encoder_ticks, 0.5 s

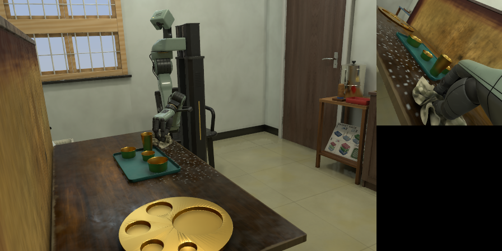R joints -82 16 120 -39 -90 31, 291 532 747, 29 19 -94, 78 52 35, 2, tips 18 41 149, 32 61 151, 8 65 150, -13 52 67. Torso joints 364. Base. Camera 719 1914 1185, -37 -89 -25, -92 40 -5
1118,2231,3417,1606,1022,2398,2,18,41,149,32,61,151,8,65,150,-13,52,67,364,0,0,2048

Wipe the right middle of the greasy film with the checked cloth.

1090,2348,3195,1568,1116,2481,0,24,80,132,25,42,142,6,48,141,-13,52,68,363,0,0,2048
